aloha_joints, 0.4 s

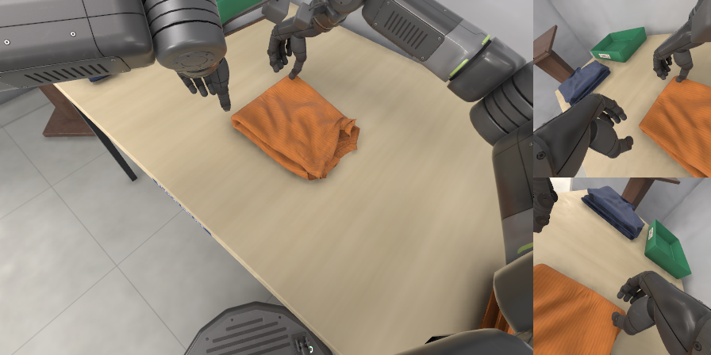R joints 91 42 -71 78 81 -65 2, 647 -205 58, -5 1 -100, 84 54 -3, 28, tips 15 27 124, 21 69 125, 4 71 125, -13 72 122, -28 74 109. L joints 110 15 -91 101 62 -84 99, 533 -46 108, 2 -17 -99, -99 -14 0, 33, tips 15 -24 124, 21 -71 125, 4 -73 125, -12 -72 122, -28 -74 109. Torso joints 173. Base. Head -14 49. Camera 156 -21 438, 50 -16 -85, -24 -97 4
[1.915, 0.261, -1.584, 1.757, 1.074, -1.470, 1.725, 0.34, 0.015, -0.024, 0.124, 0.021, -0.071, 0.125, 0.004, -0.073, 0.125, -0.012, -0.072, 0.122, -0.028, -0.074, 0.109, 1.581, 0.729, -1.246, 1.362, 1.414, -1.135, 0.042, 0.29, 0.015, 0.027, 0.124, 0.021, 0.069, 0.125, 0.004, 0.071, 0.125, -0.013, 0.072, 0.122, -0.028, 0.074, 0.109, 0.173, 0.000, 0.000, 0.000, -0.250, 0.848]

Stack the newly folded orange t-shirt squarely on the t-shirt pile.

[1.912, 0.264, -1.585, 1.757, 1.071, -1.468, 1.724, 0.36, 0.015, -0.022, 0.124, 0.021, -0.071, 0.125, 0.004, -0.072, 0.125, -0.012, -0.072, 0.122, -0.028, -0.074, 0.109, 1.573, 0.727, -1.248, 1.361, 1.408, -1.125, 0.032, 0.34, 0.015, 0.023, 0.124, 0.021, 0.070, 0.125, 0.004, 0.071, 0.126, -0.013, 0.072, 0.122, -0.028, 0.074, 0.109, 0.173, 0.000, 0.000, 0.000, -0.249, 0.848]
